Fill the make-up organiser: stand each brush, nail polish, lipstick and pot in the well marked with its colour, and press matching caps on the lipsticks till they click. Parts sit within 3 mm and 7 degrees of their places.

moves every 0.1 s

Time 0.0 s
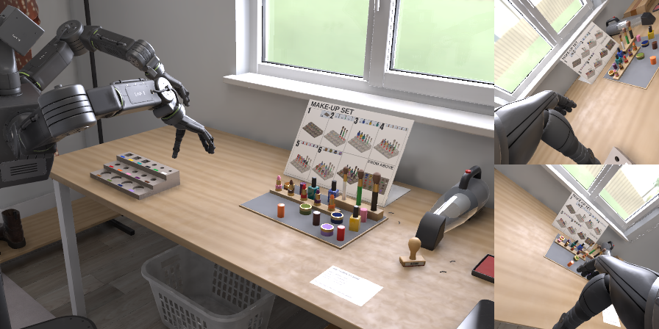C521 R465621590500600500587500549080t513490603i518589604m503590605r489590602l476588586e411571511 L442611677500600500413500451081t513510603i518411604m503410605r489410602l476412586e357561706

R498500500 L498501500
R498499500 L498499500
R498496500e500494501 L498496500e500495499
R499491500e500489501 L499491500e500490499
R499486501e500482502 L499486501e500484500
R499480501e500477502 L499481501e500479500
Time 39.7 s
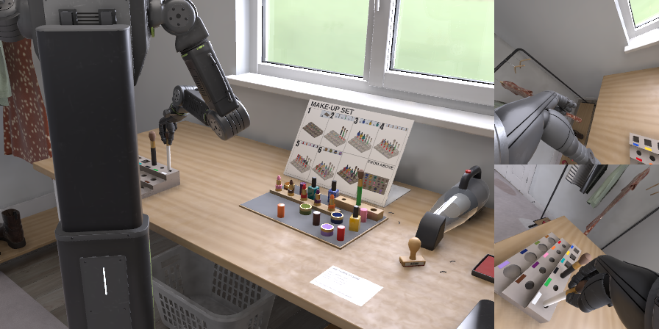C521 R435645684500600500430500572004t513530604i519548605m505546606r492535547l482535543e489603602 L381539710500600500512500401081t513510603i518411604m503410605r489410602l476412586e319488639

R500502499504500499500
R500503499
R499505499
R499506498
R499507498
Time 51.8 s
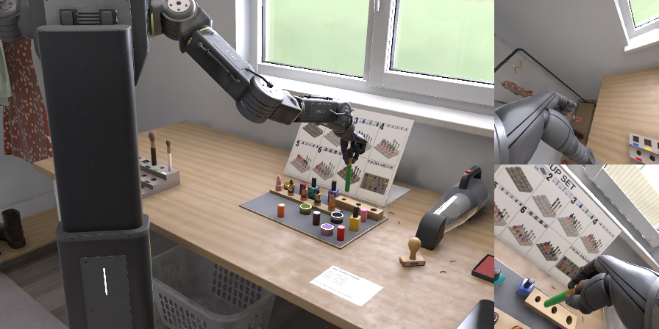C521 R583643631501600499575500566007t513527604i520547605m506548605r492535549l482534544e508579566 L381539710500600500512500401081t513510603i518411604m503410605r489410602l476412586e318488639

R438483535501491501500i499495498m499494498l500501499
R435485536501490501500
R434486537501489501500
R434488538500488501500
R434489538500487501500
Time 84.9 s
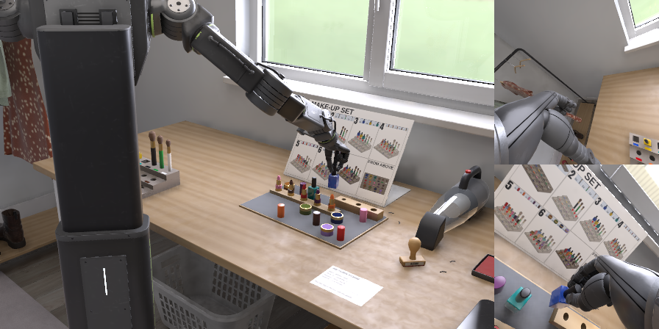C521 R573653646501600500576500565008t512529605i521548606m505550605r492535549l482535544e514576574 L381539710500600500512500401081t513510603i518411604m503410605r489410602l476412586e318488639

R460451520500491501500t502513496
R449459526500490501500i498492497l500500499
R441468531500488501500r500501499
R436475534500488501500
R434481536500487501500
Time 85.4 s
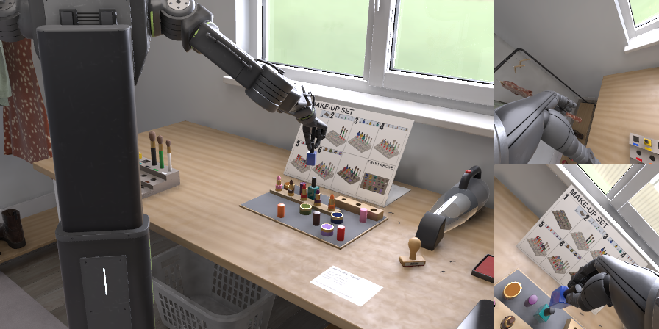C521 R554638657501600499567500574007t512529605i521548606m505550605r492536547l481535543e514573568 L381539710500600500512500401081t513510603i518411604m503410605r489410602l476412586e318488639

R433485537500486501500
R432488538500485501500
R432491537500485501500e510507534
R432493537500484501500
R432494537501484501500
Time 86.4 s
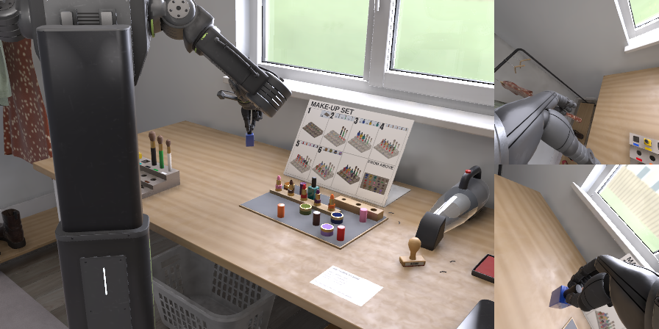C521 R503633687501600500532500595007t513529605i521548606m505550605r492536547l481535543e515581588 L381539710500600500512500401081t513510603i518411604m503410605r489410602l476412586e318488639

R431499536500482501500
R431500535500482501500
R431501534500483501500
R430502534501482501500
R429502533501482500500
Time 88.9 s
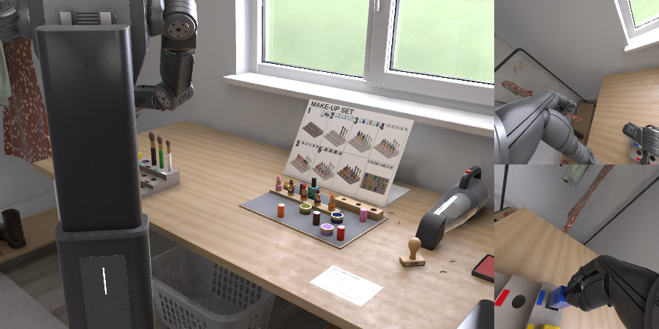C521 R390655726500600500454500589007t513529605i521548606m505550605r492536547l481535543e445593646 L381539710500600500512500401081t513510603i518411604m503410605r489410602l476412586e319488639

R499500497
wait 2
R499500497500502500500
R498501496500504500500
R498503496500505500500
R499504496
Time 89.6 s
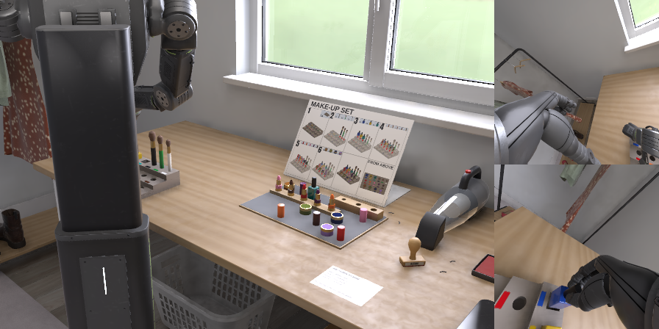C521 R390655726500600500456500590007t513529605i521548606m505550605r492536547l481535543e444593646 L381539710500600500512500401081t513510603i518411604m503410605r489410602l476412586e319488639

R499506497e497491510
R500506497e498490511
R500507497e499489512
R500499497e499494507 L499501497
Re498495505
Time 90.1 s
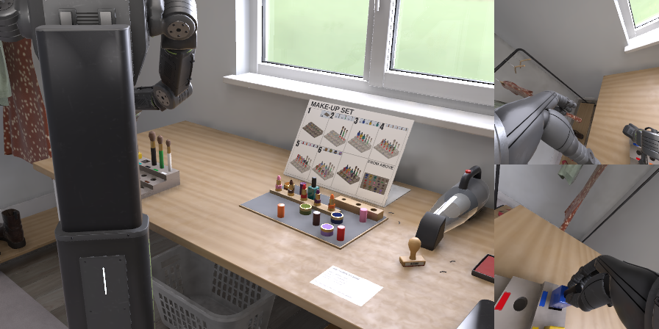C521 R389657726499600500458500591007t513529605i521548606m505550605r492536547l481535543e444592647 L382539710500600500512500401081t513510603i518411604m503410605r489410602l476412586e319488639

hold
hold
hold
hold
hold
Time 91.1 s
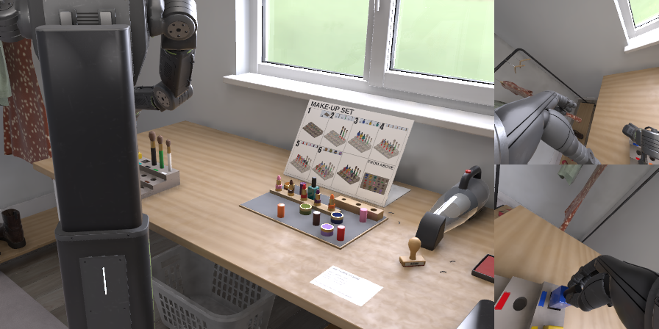C521 R390656726500600500458500591007t513529605i521548606m505550605r492536547l481535543e445592646 L382539710500600500512500401081t513510603i518411604m503410605r489410602l476412586e319488639

hold
hold
hold
R500499497
hold
hold
hold
R500499497
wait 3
R500500496
R500502496
R500504496
R500505497
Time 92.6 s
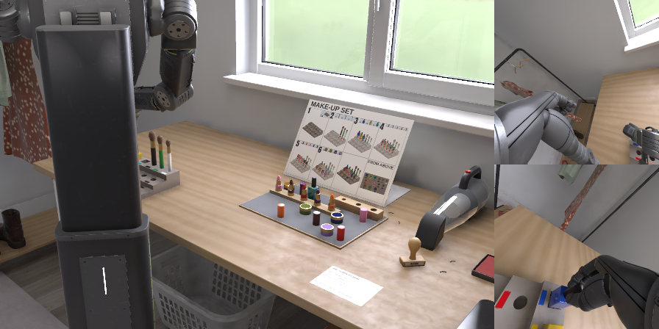C521 R390656726500600500458500591007t513529605i521548606m505550605r492536547l481535543e445593646 L382539710500600500512500401081t513510603i518411604m503410605r489410602l476412586e319488639

R499505497
R500506497
R500506497
R500506497e498490511
R500505497e498490512
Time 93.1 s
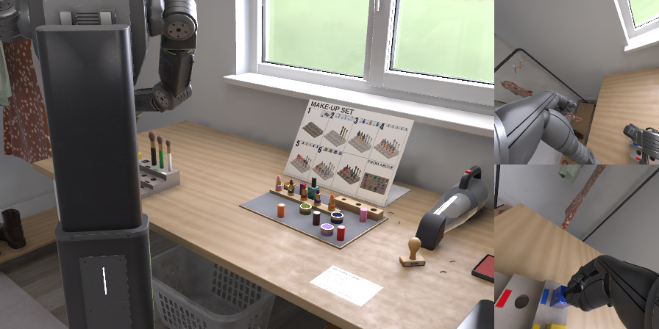C521 R390659726499600500458500591007t513529605i521548606m505550605r492536547l481535543e444592646 L382539710500600500512500401081t513510603i518411604m503410605r489410602l476412586e319488639

R500505496e498490511
R500505496
R500506496
R500506496
hold
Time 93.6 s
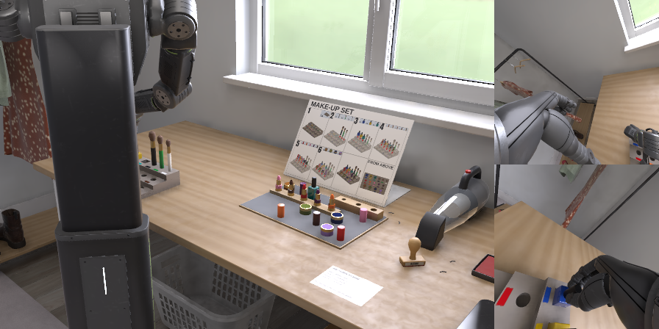C521 R390661726500600500458500591007t513529605i521548606m505550605r492536547l481535543e444591648 L382539710500600500512500401081t513510603i518411604m503410605r489410602l476412586e319488639

hold
hold
hold
R500500496t503510497i499495498m500496498e498491510
Rt501503499i500498499m500499499e499490511
R500500497t500499500i500501500m500501500
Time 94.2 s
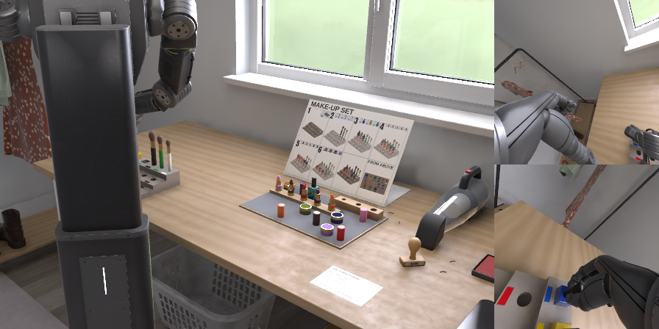C521 R390662726500600500458500591008t513529605i521549606m505550605r492536547l481535543e444591648 L382539710500600500512500401081t513510603i518411604m503410605r489410602l476412586e319488639

Rt499499500m500501500
Rt500498500i499502500m500502500
Rt500498500i499502500m500503500
Rt500494499i500507499m500506500r500499501l500500501
Rt500492499i500510499m500509500r500500503l500499503
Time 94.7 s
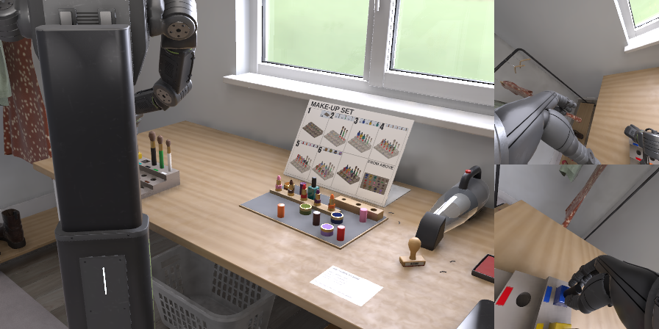C521 R390662726500600500458500591016t513525605i520552606m505555605r492536547l481535543e444590649 L382539710500600500512500401081t513510603i518411604m503410605r489410602l476412586e319488639

Rm500506500r500499503
Ri499504500m500502500r500497504l501499504
R500498496t500499500r500498504
R499489496i500499500l500500502
R501479497r500500502l500500501
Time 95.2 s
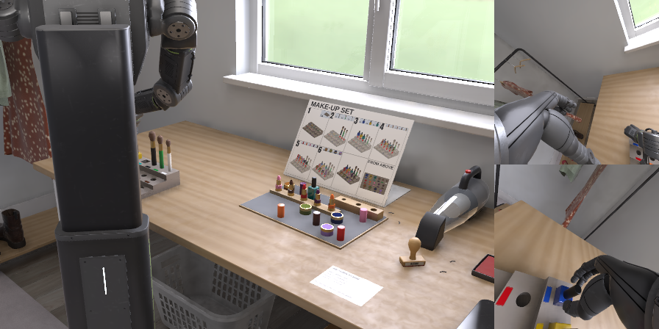C521 R390662726500600500458500591029t513519604i520560605m505560605r492533553l482533548e444590649 L382539710500600500512500401081t513510603i518411604m503410605r489410602l476412586e319488639

R511476497t500501500r500500502l500500501
R524478498500502500500
R541482497500505500500l500500501
R555485495500510500500l501499501
R566488492500514500500
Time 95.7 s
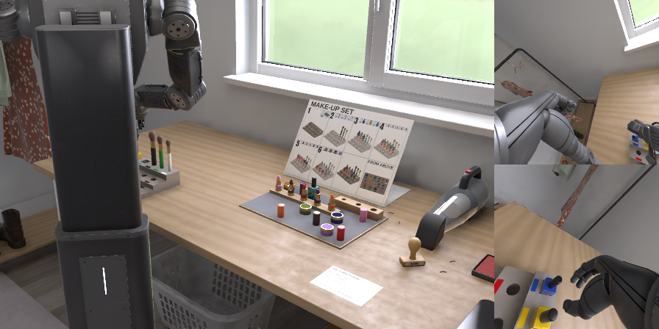C521 R400653726499600500462500593027t513519604i520559605m505560605r492533555l482533549e457593647 L382539710500600500512500401081t513510603i518411604m503410605r489410602l476412586e319488639

R572490488500516500500
R574493485500518500500
R575495482499520499500e551502479
R575497479499522499500e548500477
R574499476499523499500
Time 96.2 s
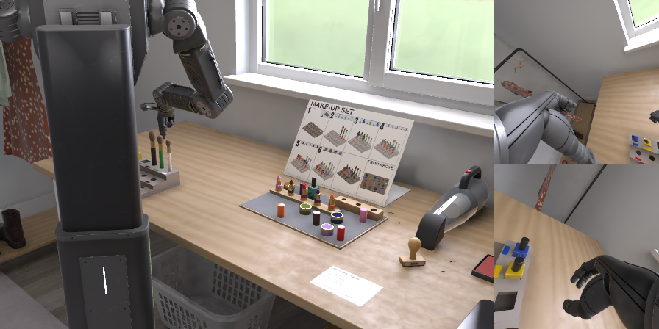C521 R425650722499600500482500598027t513519604i520559605m505560605r492533555l482533550e478596637 L382539710500600500512500401081t513510603i518411604m503410605r489410602l476412586e319488639

R573501474500524499500
R572502471500525499500
R572504469500526499500
R571505468500526499500
R570506466500526499500
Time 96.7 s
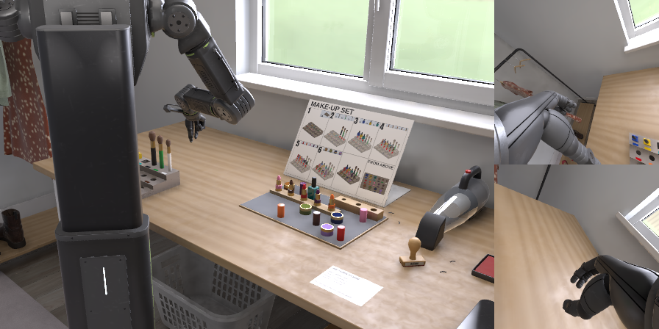C521 R456651711499600500518500598027t513519604i520559605m505560605r492533555l482533550e493596622 L382539710500600500512500401081t513510603i518411604m503410605r489410602l476412586e319488639

R569506466500527499500e528491472
R567507464500527499500
R566507463499527499500
R565508462499527499500
R565508461499527499500
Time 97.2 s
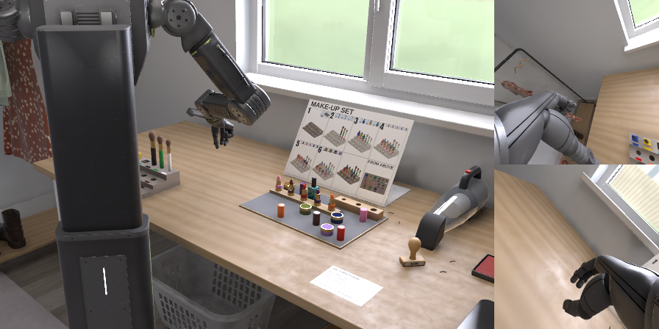C521 R482653698499600500551501586027t513519604i520559605m505560605r492533555l482533550e504593608 L382539710500600500512500401081t513510603i518411604m503410605r489410602l476412586e319488639

R566508461500527499500
R565508460500527499500e516488478
R566508458500526499500
R566508457500526499500
R566508457499526499500
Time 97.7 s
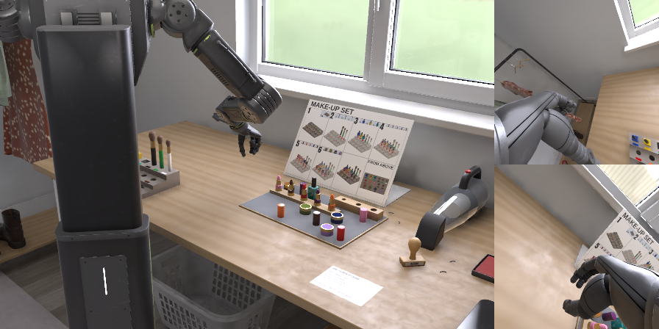C521 R507656683499600500577501564027t513519604i520559605m505560605r492533555l482533550e510588596 L382539710500600500512500401081t513510603i518411604m503410605r489410602l476412586e319488639

R566508457499525499500
R566508456499524499500
R566507456500523499500e508488489
R567506456500522499500e508488492
R567505457500521499500e508489495
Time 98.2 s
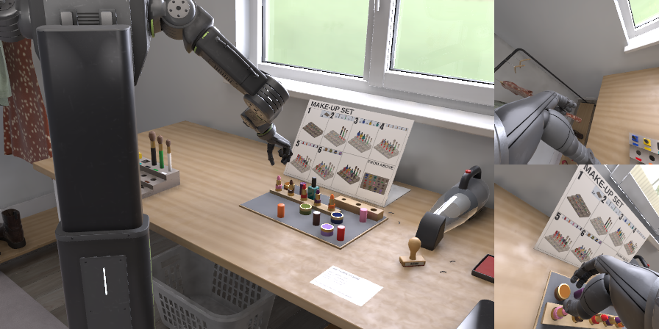C521 R533658667499600500593501537027t513519604i520559605m505560605r492533555l482533550e514582586 L382539710500600500512500401081t513510603i518411604m503410605r489410602l476412586e318488639

R565504459500519499500e508491498
R561503461500516499500e507492501
R552503467500512499500e506494505
R541503473500508499500
R526503482
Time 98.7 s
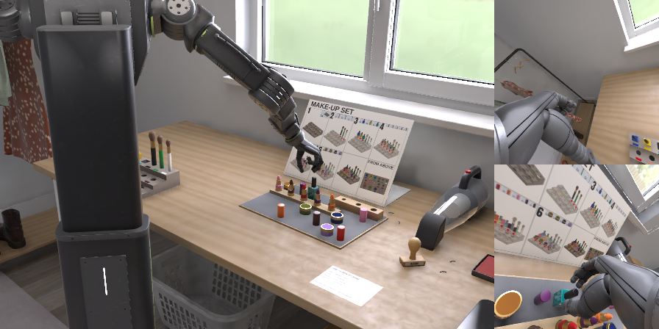C521 R554660655499600500598501519027t513519604i520559605m505560605r492533555l482533550e516578582 L382539710500600500512500401081t513510603i518411604m503410605r489410602l476412586e318488639

hold
hold
R500500497
hold
hold
R498509498
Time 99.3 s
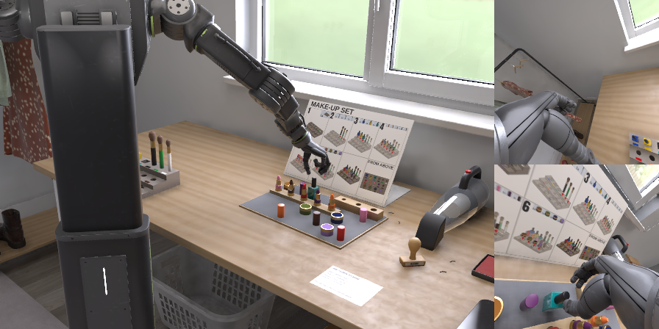C521 R559660652500600500599500516027t513519604i520559605m505560605r492533555l482533550e517577582 L382539710500600500512500401081t513510603i518411604m503410605r489410602l476412586e318488639

R498517498499500499500
R497523498
R497522497
R497516497
hold
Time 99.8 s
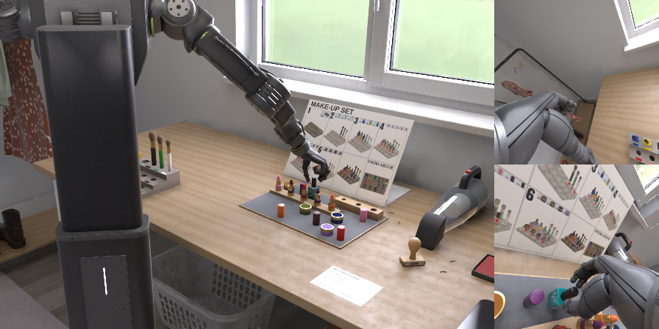C521 R559667652500600499599500516027t513519604i520559605m505560605r492533555l482533550e514582585 L382539710500600500512500401081t513510603i518411604m503410605r489410602l476412586e318488639

R498503498
hold
hold
R498501498t500502500i500498500m500498500
Rt500504500i500496500m500496500
R498501498t500504500i500496500m500495500
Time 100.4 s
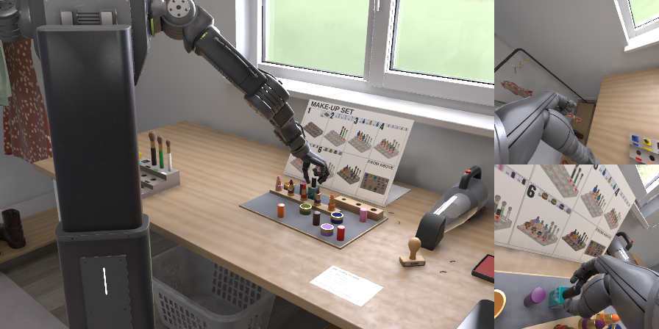C521 R559668652500600499599500516025t513520604i520558605m505559605r492533555l482533550e514582585 L382539710500600500512500401081t513510603i518411604m503410605r489410602l476412586e318488639

Rt500504500i500496500m500495500
Rt500504500i500496500m500495500
Ri500496500m500495500
Rt500504500i500496500m500495500
Rt500504500i500495500m500495500
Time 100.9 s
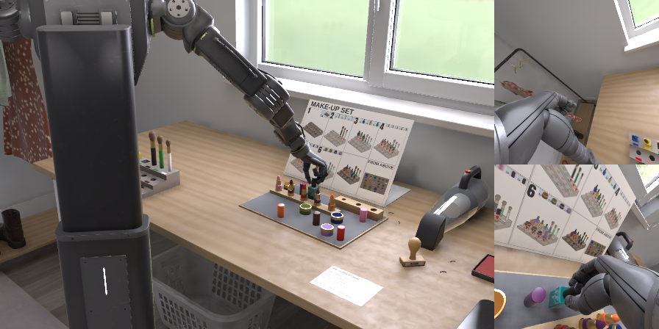C521 R559669652500600499599500516012t513526604i520551605m505550605r492533555l482533550e513582585 L382539710500600500512500401081t513510603i518411604m503410605r489410602l476412586e318488639

Rt500499500i500495500m500495500
Ri500495500m500501500
Rt500506499i499499500m500498499
Rt501512497i499499499m500497498r500501498l500501499
Rt501511497r500500497l500500498
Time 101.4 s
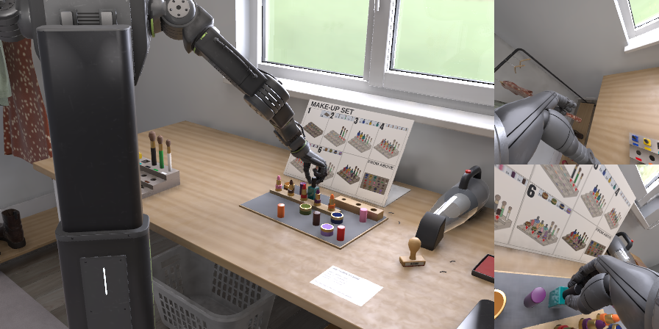C521 R559669652500600499599500516009t513527605i520549606m505549605r492533555l482533549e514582585 L382539710500600500512500401081t513510603i518411604m503410605r489410602l476412586e318488639

Ri499496498m500495498
Rt500508498r500500498l500500498
Rr500500498l500500498
R498493499r500500498
R497482499r500500498l500501498
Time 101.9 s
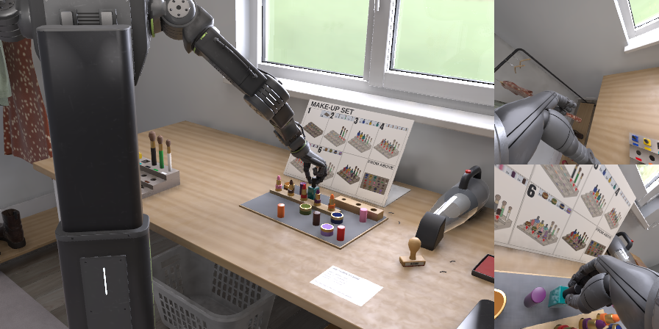C521 R559668652500600499599500516009t513528605i520549605m506548605r492533551l482533546e514582585 L382539710500600500512500401081t513510603i518411604m503410605r489410602l476412586e318488639

R492468502500496500500
R482457508500489500500e518475496
R472452515500482500500r500501499l500501499e520471497
R462455520500477500500t500510497i499495499m499495498e519472501
R456461524500474501500t500511497m499494498r500501499l500501498e517476506
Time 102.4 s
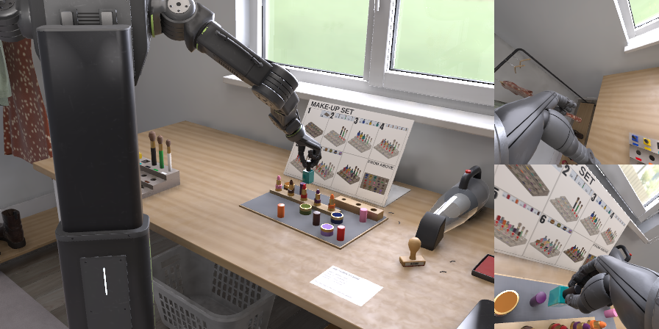C521 R553653656501600500595499530008t513528605i520549605m505548605r492534549l482535544e519573580 L382539710500600500512500401081t513510603i518411604m503410605r489410602l476412586e318488639

R453468525500473501500i499494498r500501499e515480512
R452474525500472501500e514482516
R453477525500472501500m500494497r499501499
R454480524500472501500
R455482523500472501500
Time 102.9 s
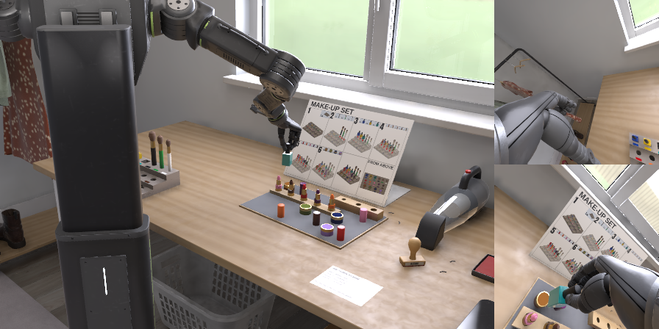C521 R537643665501600500581499559008t513528605i520549605m505548606r492535548l482535543e523566581 L382539710500600500512500401081t513510603i518411604m503410605r489410602l476412586e318488639

R456484522500472501500
R457486521500472500500
R457488520500472501500e513482533
R457489519500472501500
R458489519500471501500
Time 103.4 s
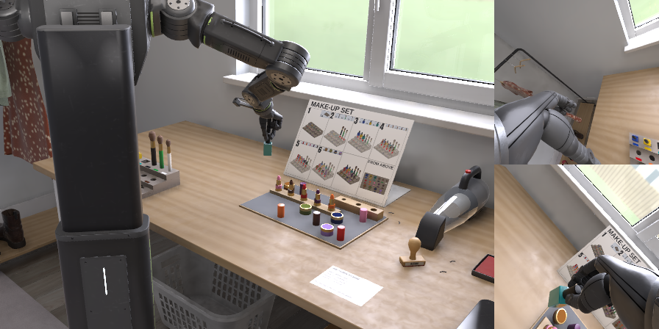C521 R521638675501600500554500584008t513528605i520549605m505548605r491535548l482535543e527560587 L382539710500600500512500401081t513510603i518411604m503410605r489410602l476412586e318488639

R459490518500471501500
R459490517500471501500
R459491517500472501500
R460491516500472501500
R462492515500472500500
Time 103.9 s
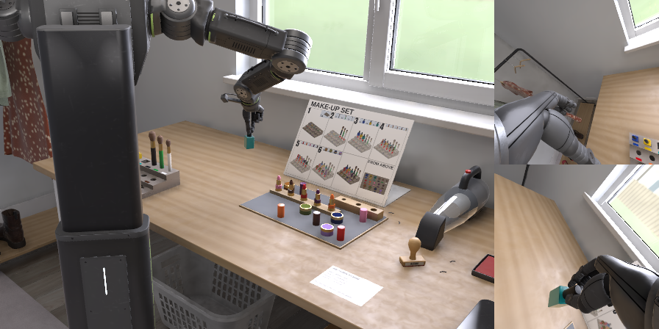C521 R504634684500600500516500599008t513528605i520549605m505548605r491535548l482535543e530554599 L382539710500600500512500401081t513510603i518411604m503410605r489410602l476412586e318488639

R462493514500472500500
R462494514500472500500
R461494515500472501500
R460495515500472501500
R459495516500472501500
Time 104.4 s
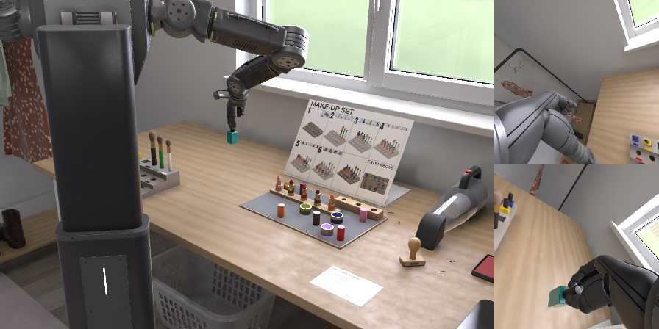C521 R490632691501600499479501598008t513528605i520549605m505548605r491535548l482535543e530554609 L382539710500600500512500401081t513510603i518411604m503410605r489410602l476412586e318488639

R459496516501472501500
R458497516501472501500
R458498516501472501500
R457499515500472501500
R456499515500472500500
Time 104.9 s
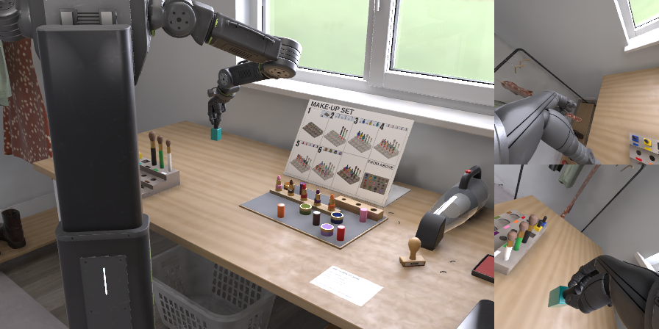C521 R475631698500600500445500584008t513528605i520549605m505548605r491535548l482535543e525563617 L382539710500600500512500401081t513510603i518411604m503410605r489410602l476412586e318488639

R456500514500472500500
R455501513501472500500
R455502513501472500500
R454503512501472500500t501512496r500501499
R453505512500472500500
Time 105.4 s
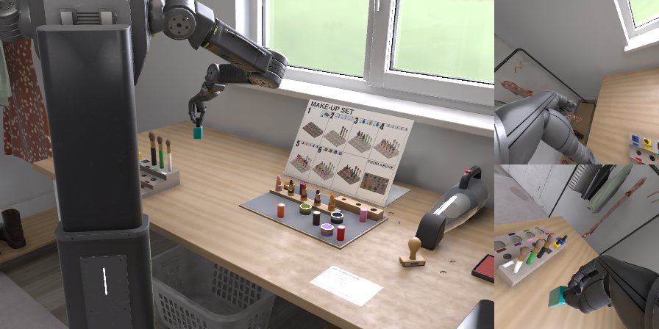C521 R458632704500600500418500558008t513528605i520549605m505548605r491536548l482535543e516572628 L382539710500600500512500401081t513510603i518411604m503410605r489410602l476412586e319488639

R453506512500472500500
R452507511500472500500
R451509510500472500500
R449511508500473500500
R448513507500473500500
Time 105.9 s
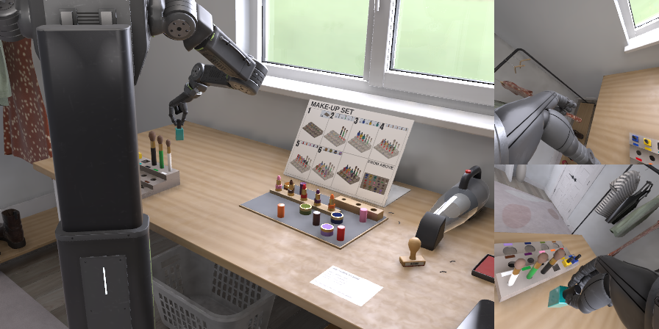C521 R440635709500600499403500524008t513528605i520549605m505548605r491536547l482535543e500579641 L382539710500600500512500401081t513510603i518411604m503410605r489410602l476412586e319488639

R446517505501473500500
R445521503501473500500
R444526499501473500500
R445532495500473500500
R451534491500477500500
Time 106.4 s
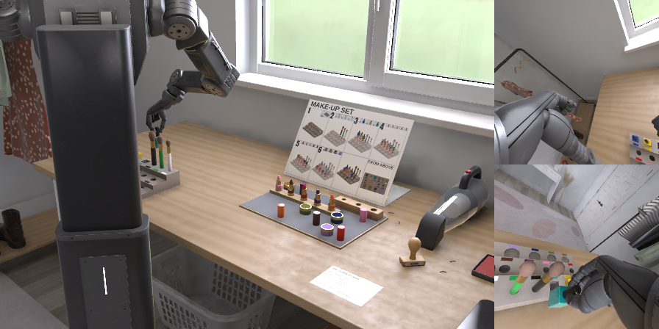C521 R419644711500600499401500488008t513528605i520549605m505548605r491536547l482535543e478583653 L382539710500600500512500401081t513510603i518411604m503410605r489410602l476412586e319488639

R461535488501483500500
R474528488501489500500
R486518490
hold
R498502496
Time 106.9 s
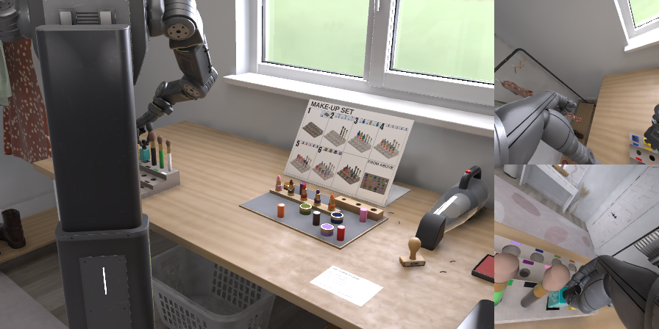C521 R409655708499600499404499472008t513528605i520549605m505548605r491536547l482535543e464585655 L382539710500600500512500401081t513510603i518411604m503410605r489410602l476412586e319488639

hold
hold
hold
R500499497501500499500
R500499498502499500500
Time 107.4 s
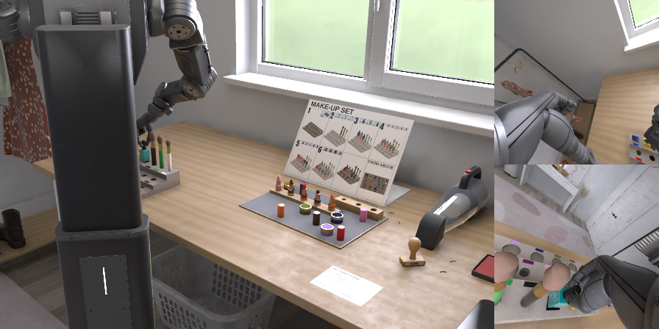C521 R409655708499600499404499472008t513528605i520549605m505548605r491536547l482535543e463585655 L382539710500600500512500401081t513510603i518411604m503410605r489410602l476412586e319488639

R501500498502498500500
R501501498
R500502497
R500503497
R500504497
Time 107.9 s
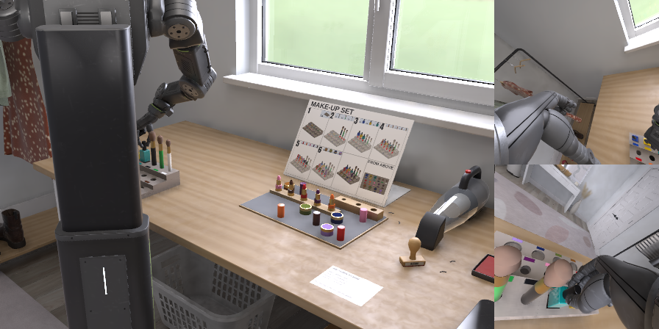C521 R409656709499600501405500470008t513528605i520549605m505548605r491536547l482535543e463585655 L382539710500600500512500401081t513510603i518411604m503410605r489410602l476412586e319488639

R500504496
R500504496
R500505496
R500505496
R500505496
